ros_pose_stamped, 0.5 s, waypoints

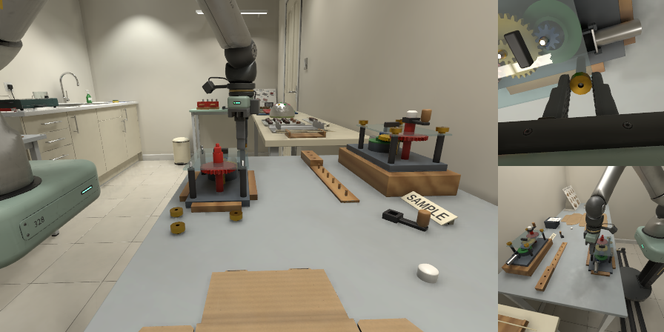R 473 260 898, 0 0 -100, 22 98 0, 25. Base. Camera 451 -409 1029, 5 96 -28, 100 -6 -1
pose: {position: {x: 0.4726, y: 0.2601, z: 0.8979}, orientation: {x: -0.109, y: -0.994, z: 0.002, w: 0.000}}
gripper: {position: 0.0245}
base: {forward: 0.0000, left: 0.0000, turn_left: 0.000}

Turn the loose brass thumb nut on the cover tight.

pose: {position: {x: 0.4726, y: 0.2601, z: 0.8968}, orientation: {x: -0.567, y: -0.824, z: 0.000, w: 0.001}}
gripper: {position: 0.0158}
